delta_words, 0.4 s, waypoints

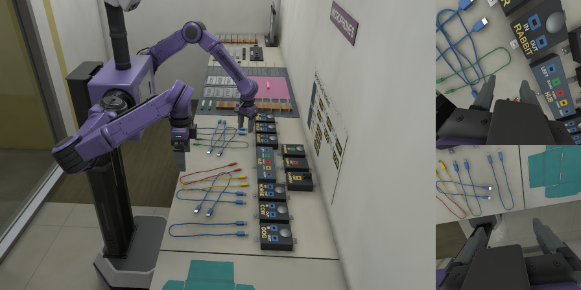R -109 620 891, 0 100 0, -6 0 -100, 94. L 131 830 1441, -1 100 0, 72 1 -69, 50. Base. Camera 951, 0 54 84, 100 0 0

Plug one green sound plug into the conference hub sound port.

R right 0 L right 10 down 60 away 16 ccw 6 tipright 1 B500500500
